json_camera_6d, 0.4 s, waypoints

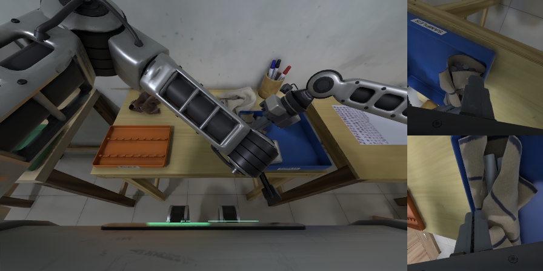R 174 -24 468, -53 47 71, 85 30 44, 2. L 149 63 409, 35 17 92, -93 21 32, 0. Base. Head 0 56. Camera 445, 0 -56 -83
{"right": {"position": [0.174, -0.024, 0.468], "rotation": [0.009, -0.832, 0.555, 0.848, 0.300, 0.436], "gripper": 0.002}, "left": {"position": [0.149, 0.063, 0.409], "rotation": [0.138, 0.964, -0.229, -0.926, 0.207, 0.316], "gripper": 0.000}, "base": [0.000, 0.000, 0.000], "head": [-0.001, 0.980]}

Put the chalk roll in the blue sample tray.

{"right": {"position": [0.171, -0.023, 0.471], "rotation": [0.009, -0.832, 0.555, 0.848, 0.301, 0.436], "gripper": 0.003}, "left": {"position": [0.149, 0.063, 0.409], "rotation": [0.138, 0.964, -0.229, -0.926, 0.207, 0.316], "gripper": 0.000}, "base": [0.000, 0.000, 0.000], "head": [-0.003, 0.978]}
